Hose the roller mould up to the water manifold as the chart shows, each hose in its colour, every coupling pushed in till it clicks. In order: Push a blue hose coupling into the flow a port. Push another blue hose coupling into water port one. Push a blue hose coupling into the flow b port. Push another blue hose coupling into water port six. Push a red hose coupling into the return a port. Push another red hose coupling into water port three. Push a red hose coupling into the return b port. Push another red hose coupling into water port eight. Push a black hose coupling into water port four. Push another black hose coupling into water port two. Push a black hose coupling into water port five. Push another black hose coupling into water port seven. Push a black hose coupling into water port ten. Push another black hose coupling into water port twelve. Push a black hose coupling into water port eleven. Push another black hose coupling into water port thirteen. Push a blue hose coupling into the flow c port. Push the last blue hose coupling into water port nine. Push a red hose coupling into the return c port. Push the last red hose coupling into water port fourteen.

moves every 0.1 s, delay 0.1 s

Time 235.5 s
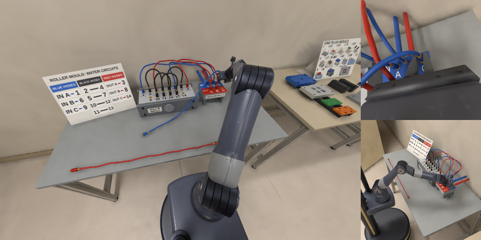C550 R570618447484570570598500521015e553549330 E489550

R500504499
R499505499
R499507499
hold
hold
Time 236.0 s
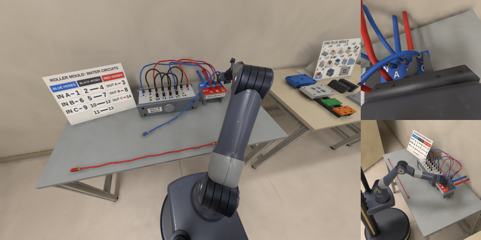C550 R570619447485569570598500521015e553549331 E489550

hold
hold
hold
R500508499
R500513499
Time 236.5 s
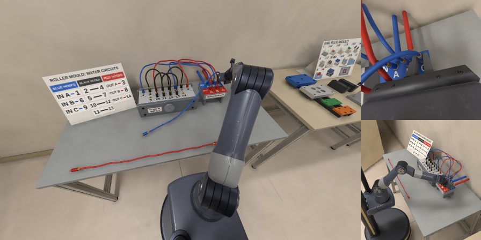C550 R570619447485569571598500521015e553549331 E489550

R499515499
R499517499
R499515499
hold
R499510499497500500500
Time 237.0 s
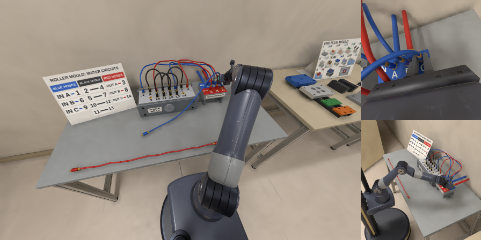C550 R570621447485568572598500521015e554550331 E489550

R499508499
R499507499
hold
hold
R499503499
R499500499498500500510
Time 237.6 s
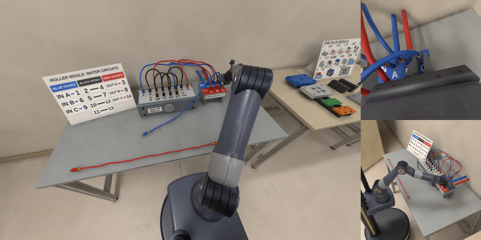C550 R570621447485569571598500521015e553550331 E489550

hold
hold
hold
hold
hold
R502492489
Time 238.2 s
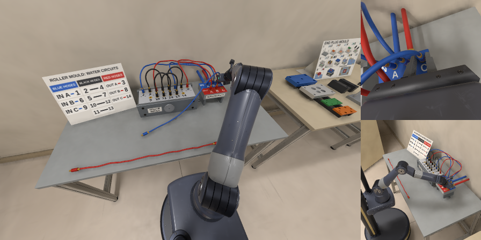C550 R570621447485570570598500521025e553550331 E489550

R505484479
R507474469499501499500
R507470464496503499500
R508464462492507499500
R507462462487510498521
